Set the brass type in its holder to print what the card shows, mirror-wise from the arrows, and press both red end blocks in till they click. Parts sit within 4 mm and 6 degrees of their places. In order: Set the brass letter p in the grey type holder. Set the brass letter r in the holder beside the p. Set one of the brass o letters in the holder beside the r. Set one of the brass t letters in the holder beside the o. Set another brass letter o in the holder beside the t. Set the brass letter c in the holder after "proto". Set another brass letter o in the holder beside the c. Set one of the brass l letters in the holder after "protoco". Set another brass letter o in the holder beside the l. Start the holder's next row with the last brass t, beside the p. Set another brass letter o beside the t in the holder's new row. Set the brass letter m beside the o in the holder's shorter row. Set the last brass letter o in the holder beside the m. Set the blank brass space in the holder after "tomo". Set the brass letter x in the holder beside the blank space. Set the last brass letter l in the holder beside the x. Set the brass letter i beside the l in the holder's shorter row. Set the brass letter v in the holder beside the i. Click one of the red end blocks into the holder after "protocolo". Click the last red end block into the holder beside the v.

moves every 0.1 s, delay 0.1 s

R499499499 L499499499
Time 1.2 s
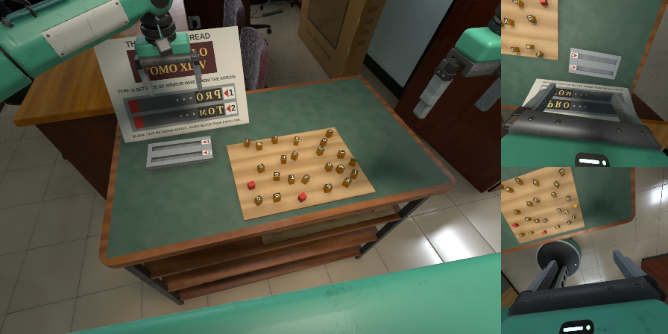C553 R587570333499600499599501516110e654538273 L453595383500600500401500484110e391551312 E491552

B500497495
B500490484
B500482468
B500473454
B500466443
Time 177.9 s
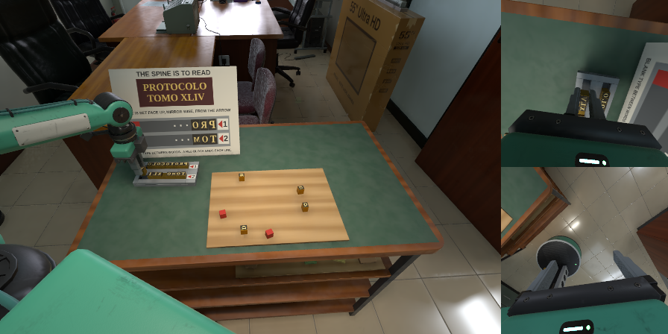C545 R631573264499600500590501457110e652541177 L412638383501600500500500600017e359563310 E525545

L493499501
hold
hold
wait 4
L501498499
hold
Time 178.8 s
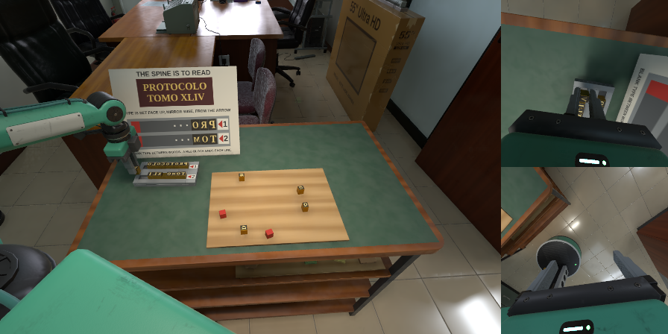C545 R631573264499600500590501457110e652541177 L409638383500600500499500600017e358562308 E525545

hold
hold
L509506499
L517513499
L513513499
L505510499
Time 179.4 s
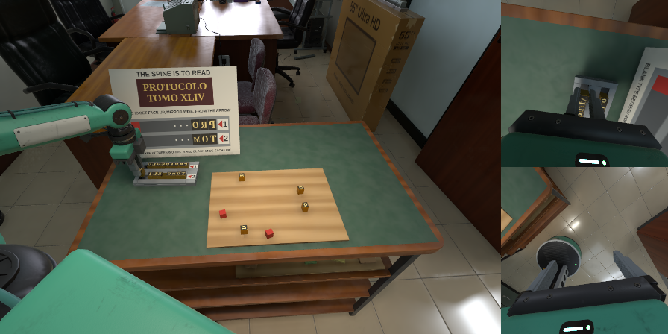C545 R631573264499600500590501457110e652541177 L414642383500600500499500600017e360564311 E525545

L501508499
L501507499
hold
L500500499
hold
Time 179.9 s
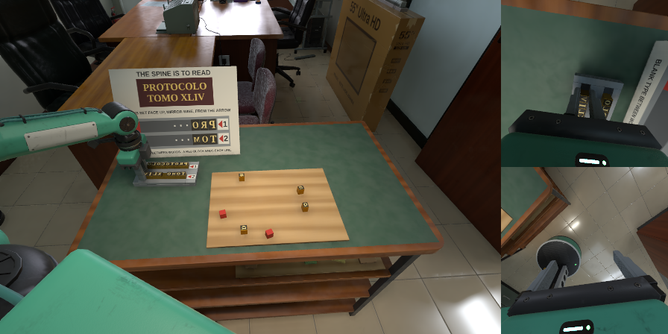C545 R630573264499600500590501457110e652541177 L414645383500600500499500600017e360565312 E525545

hold
L500500499500500500510
L500500499500500500509
hold
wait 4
L500493499
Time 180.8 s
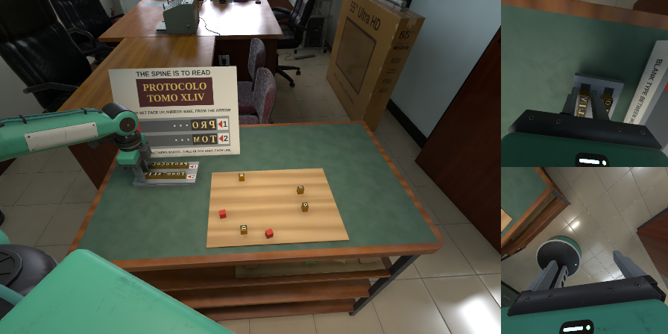C545 R630573264499600500590501457110e652541177 L415646383500600500499500600026e360565312 E525545

L501486499
L505483497500503500500
L512485493500507500500
L528490484500516500500
L544495476500525499500
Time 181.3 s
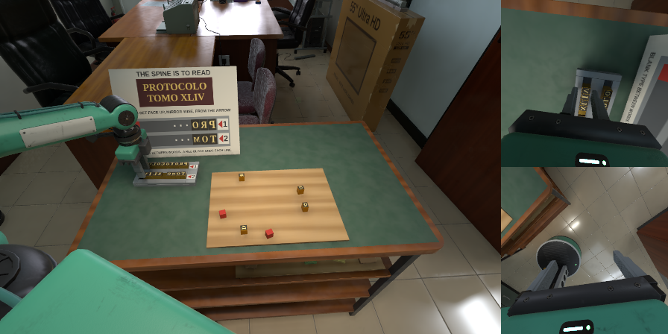C545 R631573264499600500590501457110e652541177 L419639381500600500507500600026e360564312 E525545

L553498472500530499500e511505517
L555500471500531500500e515507521
L556500470500532500500e518509524
L556501469500532500500
L556500470500531499500
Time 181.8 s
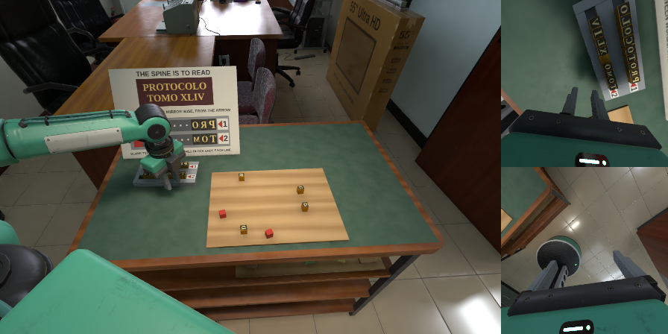C545 R630573264499600500590501457110e652541177 L448639365500600500562500579026e369569323 E525545

L556500470499531499500
L552500472499530500500
L548500474500528500500
L533500482500519499500e527505520
L518499490500510499500e515502511
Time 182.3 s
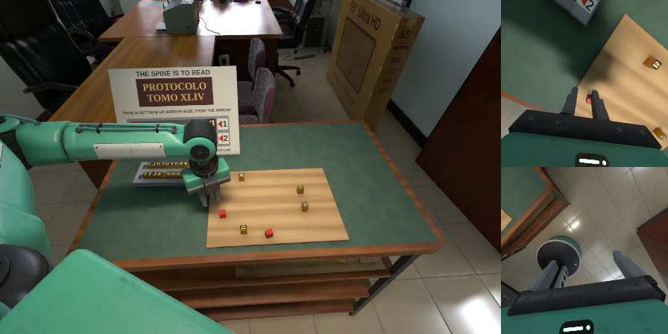C545 R630573264499600500590501457110e652541177 L477639350500600500594500534026e386575338 E525545

L506499495500504500500
hold
hold
hold
hold
hold
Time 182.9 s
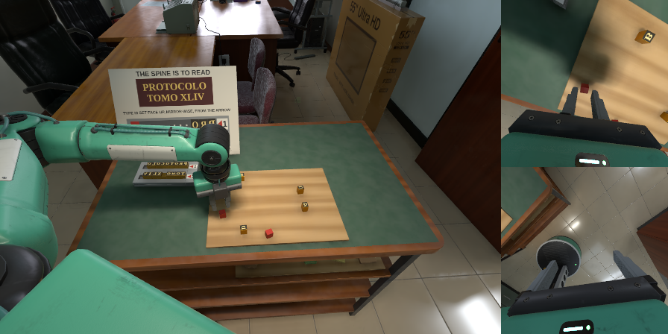C545 R630573264499600500590501457110e652541177 L480639349500600500596500528026e387576339 E525545

L498500500
hold
hold
hold
L500507500
L500515500500499499500
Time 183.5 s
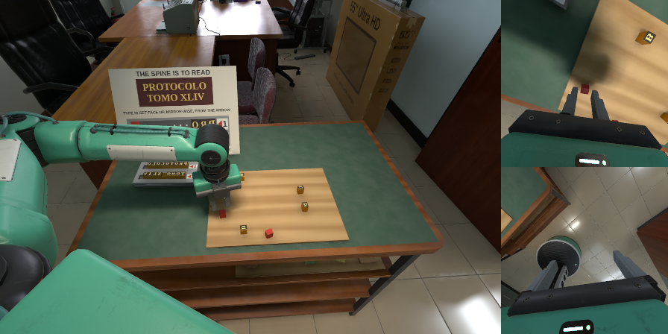C545 R630573264499600500590501457110e652541177 L479640349500600500596500529026e387576339 E525545

L500517500
L500513500
L499506499
L499501499
hold
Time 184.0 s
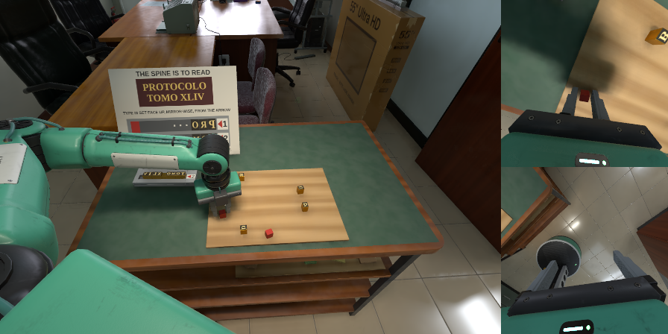C545 R630573264499600500590501457110e652541177 L479646349500600500596500529026e387579339 E525545

L500499499500500500483
hold
L500499500
hold
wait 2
L499491499
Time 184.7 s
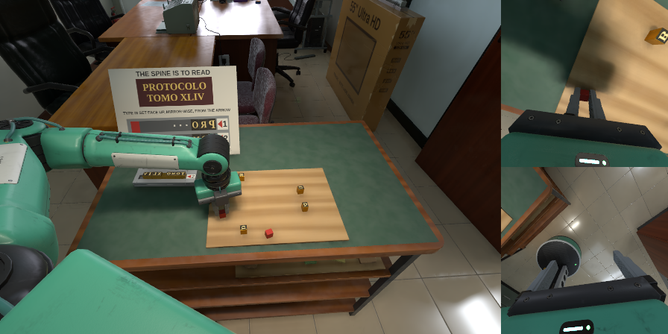C545 R630573264499600500590501457110e652541177 L480646349500600500596500529017e387579339 E525545

L499482500500499500500
L494479503500497500500
L487481507500494500500
L472487516500487500500
L457494525500480500500
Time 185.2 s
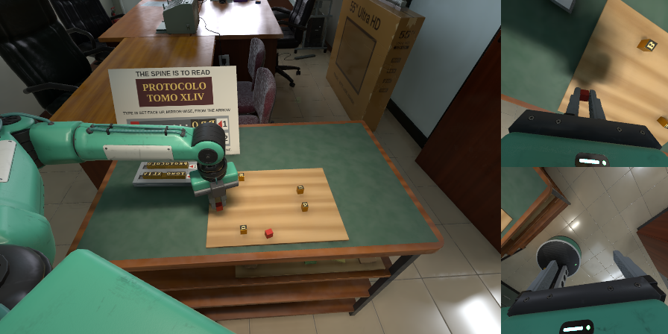C545 R630573264499600500590501457110e652541177 L476637352501600500593499536017e381574335 E525545

L449499529500476500500
L446500532500474501500
L445500532500473501500
L445500532501473500500
L445500532501473500500
